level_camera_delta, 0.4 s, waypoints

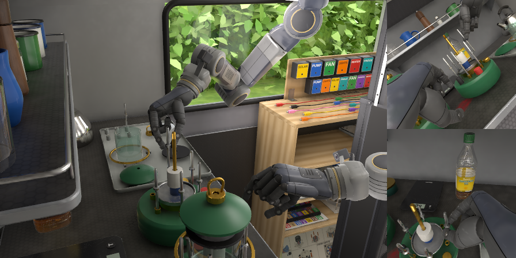R -60 333 691, 7 80 -59, -99 -2 -15, 1, tips 15 35 124, 16 58 126, 7 44 66, -10 42 59, -22 41 54. L 131 415 576, -64 77 6, 76 64 -7, 29, tips 15 -16 124, 15 -77 125, 6 -44 74, -10 -40 66, -21 -39 59. Base. Camera 503, 0 40 92, 100 0 0

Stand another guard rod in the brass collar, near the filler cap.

R500512496498502500499t501506498i501494498m500500500r500500499l500500500 L500500501500500500499t500500500i500500500m500500499r500500499l500500500 B500500500
